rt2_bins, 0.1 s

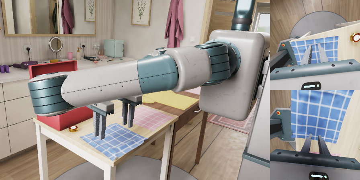R 462 86 55, 0 0 -100, 100 -9 0, 26. L 482 263 58, 1 0 -100, 100 -10 1, 25. Base. Camera -111 859 534, 55 -78 -30, -80 -59 7

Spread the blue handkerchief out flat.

0 129 128 122 128 128 128 208 127 126 121 128 128 130 206 128 128 128
